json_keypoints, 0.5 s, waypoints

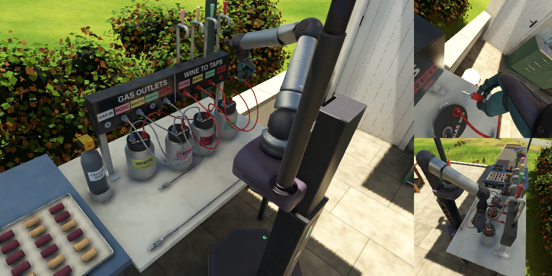R 516 -334 335, 8 14 -99, -7 -99 -14, 10, tips 14 35 125, 25 60 126, 7 59 125, -10 42 56, -22 42 51. Base. Camera -288 766 993, 53 -57 -62, -70 -71 5
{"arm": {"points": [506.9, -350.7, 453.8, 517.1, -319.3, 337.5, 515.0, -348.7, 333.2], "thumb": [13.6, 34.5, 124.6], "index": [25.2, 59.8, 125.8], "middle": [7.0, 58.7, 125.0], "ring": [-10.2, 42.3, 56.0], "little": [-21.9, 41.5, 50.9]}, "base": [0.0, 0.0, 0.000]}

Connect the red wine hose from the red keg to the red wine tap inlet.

{"arm": {"points": [555.1, -335.0, 422.9, 565.6, -306.8, 306.3, 564.2, -326.5, 303.1], "thumb": [17.8, 63.4, 112.5], "index": [21.6, 44.7, 120.0], "middle": [5.7, 46.6, 119.0], "ring": [-10.3, 42.6, 55.7], "little": [-21.5, 41.5, 50.9]}}
